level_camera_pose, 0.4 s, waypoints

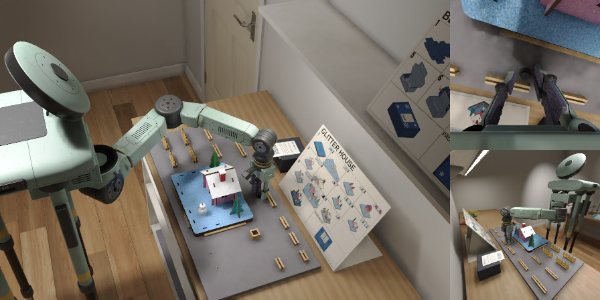R 154 1360 1271, 0 100 0, -59 0 81, 36. Base. Camera 1405, 1 67 74, 100 -2 0
R538840568500600500441500581036 B500500500

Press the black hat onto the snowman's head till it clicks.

R538842568500600500441500581007
